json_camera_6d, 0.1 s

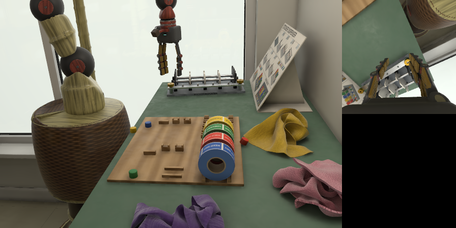R 2 -181 1349, 7 93 37, -81 -16 57, 65. Camera 450, -7 -93 -36
{"arm": {"position": [0.002, -0.181, 1.349], "rotation": [-0.584, 0.343, -0.736, -0.808, -0.163, 0.566], "gripper": 0.065}}

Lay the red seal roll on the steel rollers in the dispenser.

{"arm": {"position": [0.015, -0.164, 1.294], "rotation": [-0.549, 0.342, -0.763, -0.833, -0.144, 0.534], "gripper": 0.100}}
